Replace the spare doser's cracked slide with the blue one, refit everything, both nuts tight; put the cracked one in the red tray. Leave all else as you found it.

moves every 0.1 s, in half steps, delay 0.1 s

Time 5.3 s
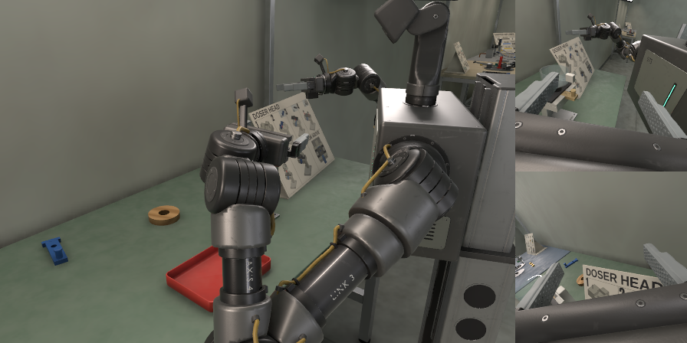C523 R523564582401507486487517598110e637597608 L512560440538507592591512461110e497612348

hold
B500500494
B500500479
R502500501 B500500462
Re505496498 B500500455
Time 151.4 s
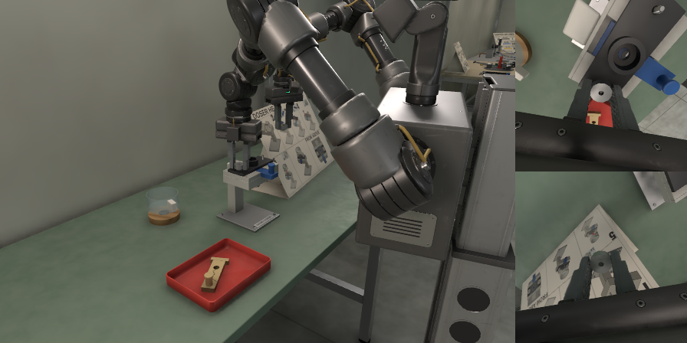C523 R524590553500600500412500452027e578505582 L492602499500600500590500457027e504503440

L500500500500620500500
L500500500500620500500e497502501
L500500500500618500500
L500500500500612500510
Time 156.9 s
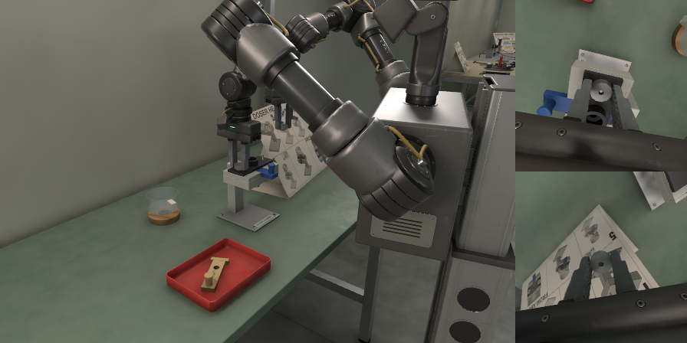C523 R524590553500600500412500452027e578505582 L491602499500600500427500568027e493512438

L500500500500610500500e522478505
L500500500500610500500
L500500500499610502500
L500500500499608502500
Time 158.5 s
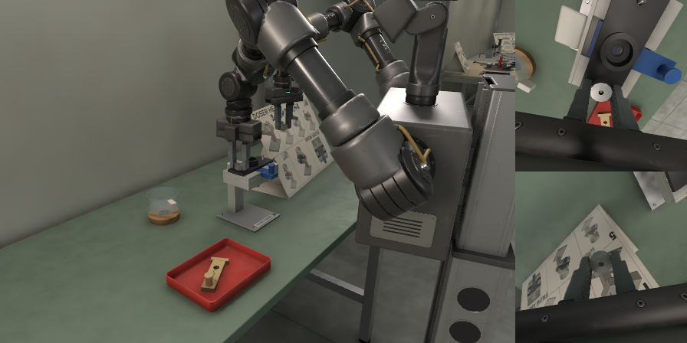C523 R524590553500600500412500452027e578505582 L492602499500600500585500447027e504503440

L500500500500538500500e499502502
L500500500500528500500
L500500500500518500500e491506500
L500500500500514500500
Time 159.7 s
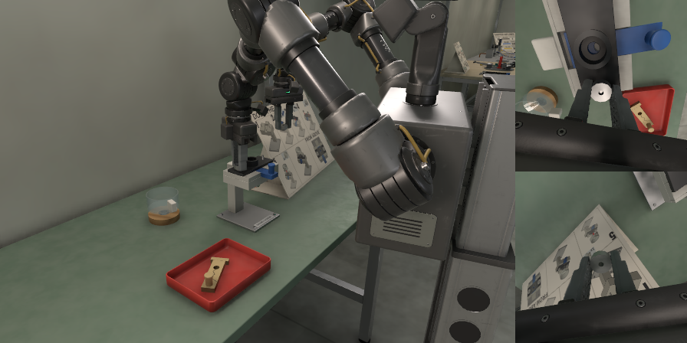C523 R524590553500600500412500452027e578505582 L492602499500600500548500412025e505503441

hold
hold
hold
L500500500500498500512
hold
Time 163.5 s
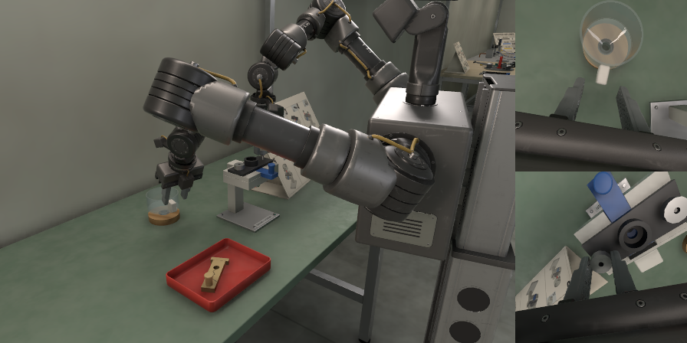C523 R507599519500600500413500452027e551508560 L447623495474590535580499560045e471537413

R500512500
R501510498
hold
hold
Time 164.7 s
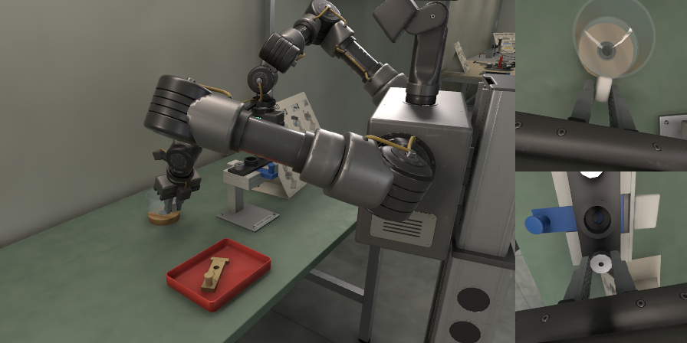C523 R507601519500600500419500559027e548513563 L444633499474590536580500560016e469544418

R500502500500622500500 L500500500
R498502499500622500500e493512505
R500502500500620500500
R498502499500622500500e498502499
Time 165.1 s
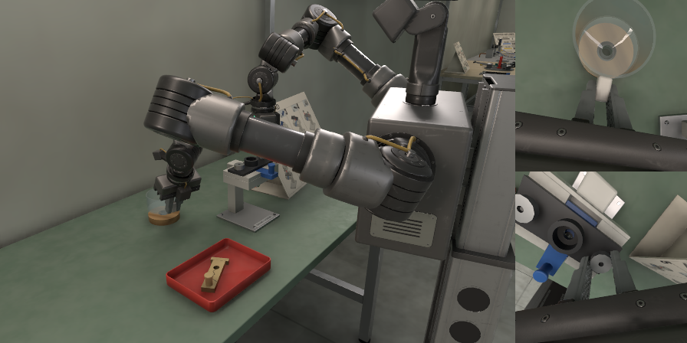C523 R507601519500600500489500599027e547516566 L445633499474590536580500560015e469544418

R500502500500620500500e502496496
R500502500500622500500
R500502500500620500500e495508502
R500502500500618500500e500496496
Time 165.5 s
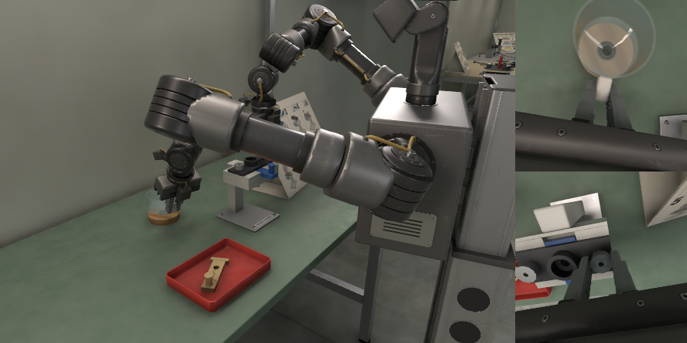C523 R507601519500600500567500574027e547516566 L445633499474590536580500560015e469544418

R500502500500620500500e501494494
R500502500501620498500
R500502500500620500500e496506500
R500502500500620500500e503494495
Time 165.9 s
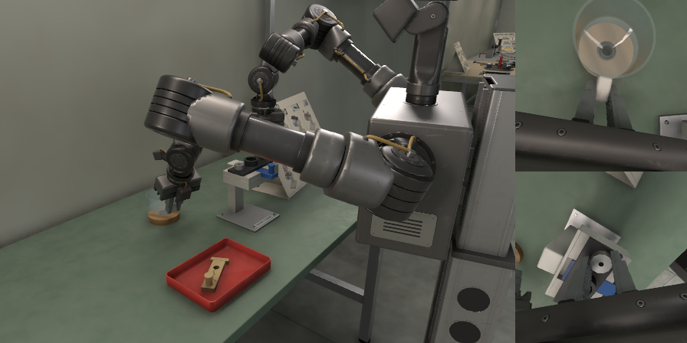C523 R507601519500600500600500500027e547516566 L445633499474590536580500560015e469544418

R500502500500620500500
R500502500500618500500e496506503
R500502500498620499500
R500504500500612500510e496506503
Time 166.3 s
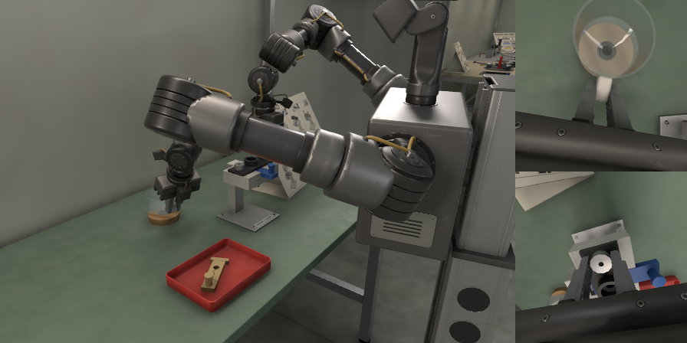C523 R507601519500600500568501426027e547517565 L445633499474590536580500560015e469544418

R500504500500572500508
R500502500500530500500
hold
R500500500
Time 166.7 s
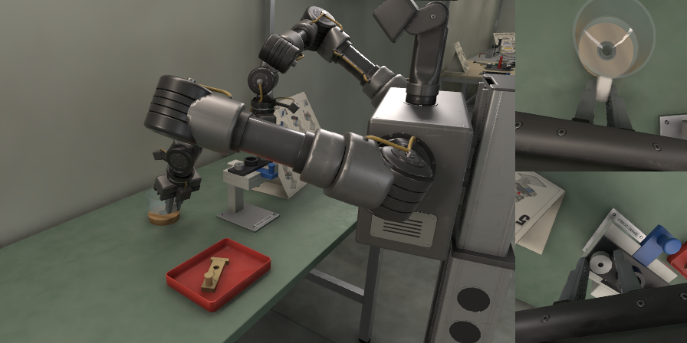C523 R507602519500600500520500402035e546518566 L445633499474590536580500560015e469544418

hold
hold
R500500500500454500500e505490496 L500476500
R500500500500408500500 L503452495
R501498498500384500500 L512430479502498501500
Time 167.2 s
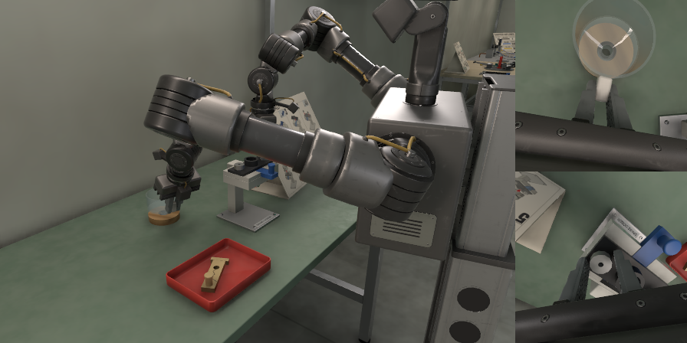C523 R507602519500600500530500405035e546517566 L444632499474590535580500560015e469543418

R503498499500380500500e509484491 L521422457501494503500
R501498498500380500500 L528422438503490504500e521438436
R500498500500380500500 L534426430503488504500
R500498500500382500500 L542430432503486504500
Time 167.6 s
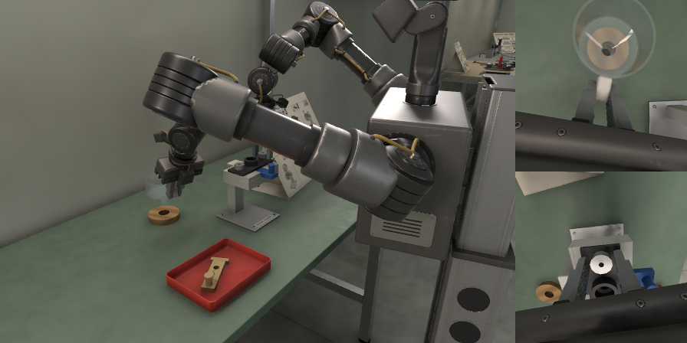C523 R507602519500600500591500458035e548514564 L448617491471589536578500563015e472533409

R500500500500380500500e508484490 L551430437503486504500
R500500500500382500500 L560430449504486505500
R500498500500382500500 L568428460505486503500
R503500499499382502500e510484490 L573428472505486503500e549434481
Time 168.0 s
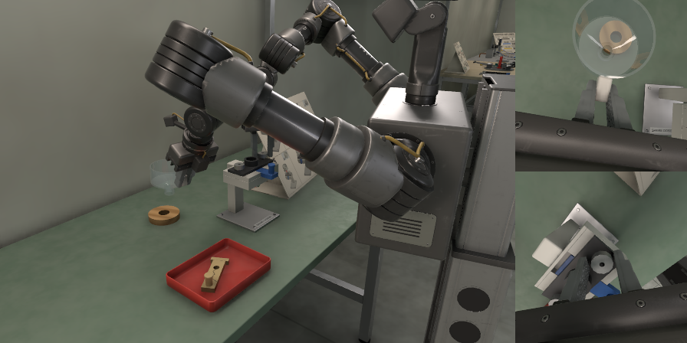C523 R507602519500600500592500539035e549511562 L458603479465587535571501570015e478521397

R502500501499380502500 L575428480504486505500e557428492
R502500501500380500500 L580430487504488505500e561428502
R500498500500382500500 L581434490503488504500e562434504
R498498499500380500500 L569442495502492501500e557442504
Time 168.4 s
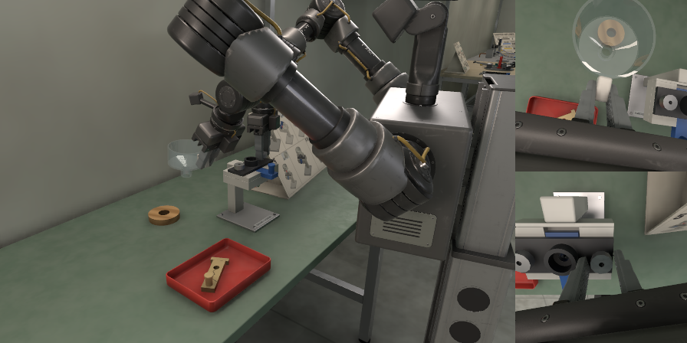C523 R507602519500600500533500594035e551508559 L473588474459584535564500576015e489508394

R500500500500382500500 L554458498e546458503
R500500500500382500500 L531476501
R500500500498380499500 L513492501500500500500
R499500502500382500500
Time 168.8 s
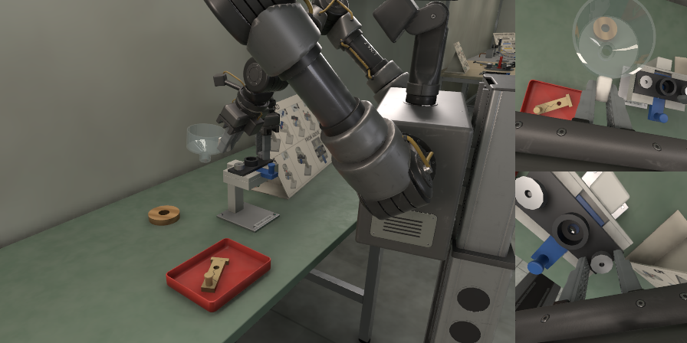C523 R507602519500600500452500588035e552505556 L484579473457584534562500579015e499499395

R497500501499382502500e509484484
R500498500500380500500
R503498499500382500500
R500500500500380500500
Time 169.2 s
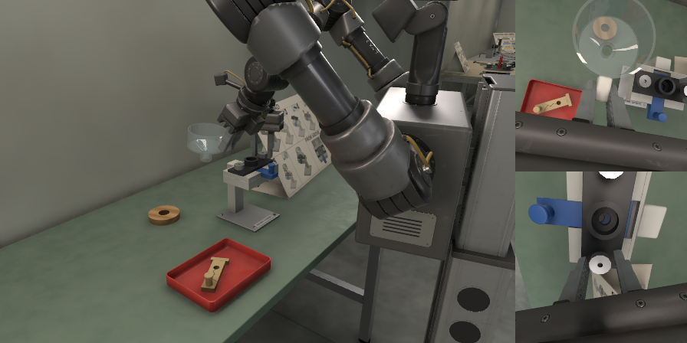C523 R507602519500600500403500523035e554502554 L484579473457584534562500579015e499499395

R500500500498380499500
R500500500500382500500e502498496
R500498500500390500500
R502500501500428500500
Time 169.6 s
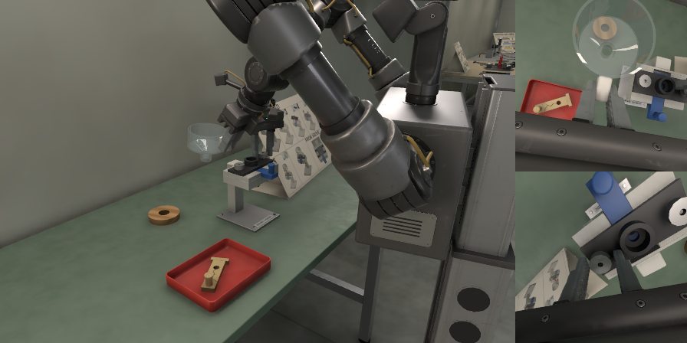C523 R507602519500600500418500443035e555501552 L484579473457584534562500579015e499499395

hold
R500500500
R500500500500500500481
R500500500
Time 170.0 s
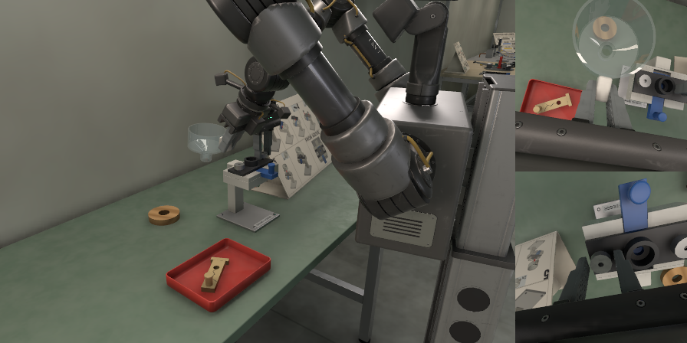C523 R507602519500600500440500420035e555500551 L484579473457584534562500579015e499499395

hold
hold
hold
hold
R501500498500546500500
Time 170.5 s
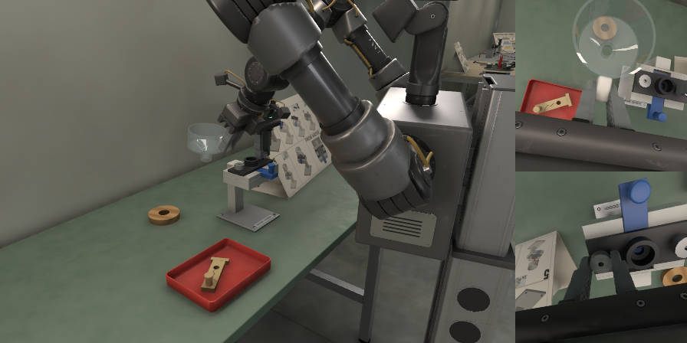C523 R507602519500600500440500420027e555500551 L484579473457584534562500579015e499499395

R501500498500594500500
R501500498500618500500
R501500498500620500500e492512514
R499500497500618500500
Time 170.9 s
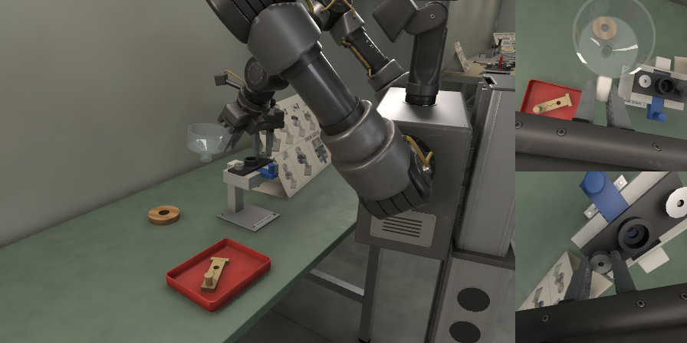C523 R507602519500600500405500470027e554502554 L484579473457584534562500579015e499499395

R499500497500618500500
R499500497500618500500
R498500499500620500500e495514513
R498500499500620500500
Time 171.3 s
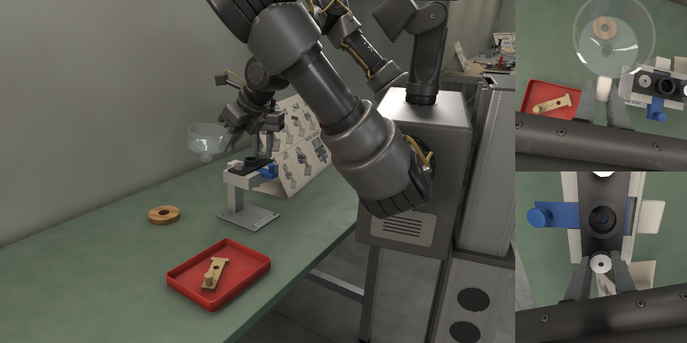C523 R507602519500600500413500550027e552505557 L484579473457584534562500579015e499499395

R498500499500620500500
R498500499500620500500e492514514
R498500499500622500500
R498500499500620500500
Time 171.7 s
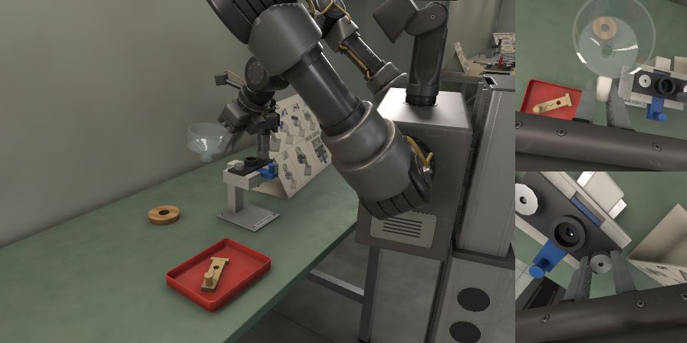C523 R507602519500600500479500598027e551508560 L484579473457584534562500579015e499499394

R498500499500618500500e493512512
R498500499500618500500
R498500499500620500500
R498500499500620500500
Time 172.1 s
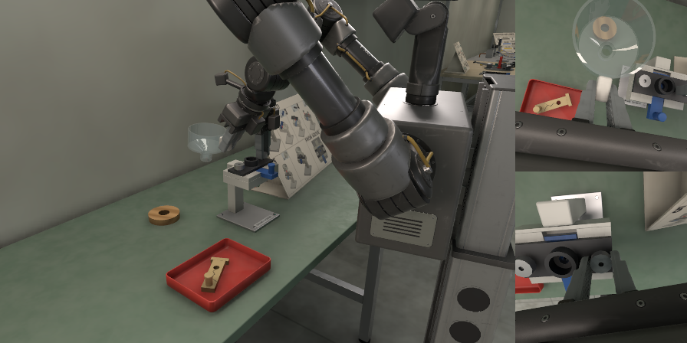C523 R507602519500600500558500581027e550511562 L484579473457584534562500579015e499499395

R498500499500620500500e493512508
R498500499500620500500
R500500500500618500500
R500500500500620500500e493514508
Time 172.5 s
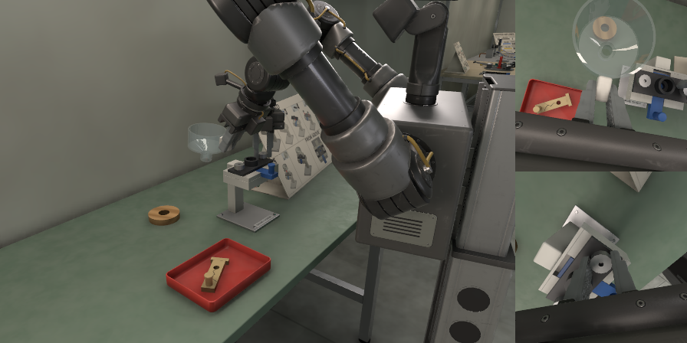C523 R507602519500600500599500511027e548514564 L484579473457584534562500579015e499499395

R500500500500620500500
R500500500500620500500
R500500500500620500500e495508502
R500500500500618500500e503492495
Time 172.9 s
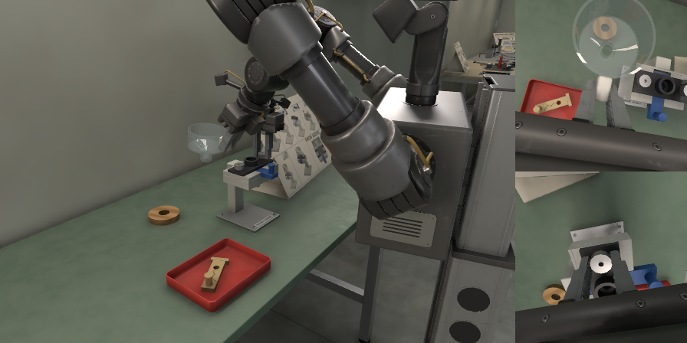C523 R507602519500600500575500433027e546517566 L484579473457584534562500579015e499499395

R500500500500612500510
R500500500500572500508
R500500500500530500500
R500500500500506500500
